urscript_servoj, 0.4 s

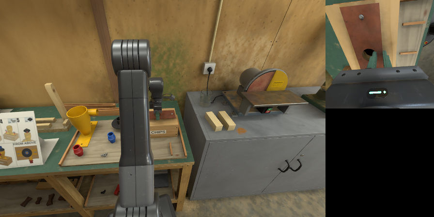R joints 13 44 77 0 59 -91, 575 -190 147, 0 0 -100, -98 21 1, 17. Torso joints 494. Base. Camera -85 -26 729, 76 -23 -61, -29 -96 0
servoj([0.2341, 0.7629, 1.3475, 0.0004, 1.0348, -1.5925])
rq_move(216)
set_torso([0.494])
set_base([0.000, 0.000, 0.0000])

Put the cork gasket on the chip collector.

servoj([0.2339, 0.7772, 1.3569, 0.0004, 1.0109, -1.5922])
rq_move(254)
set_base([0.000, 0.000, -0.0001])
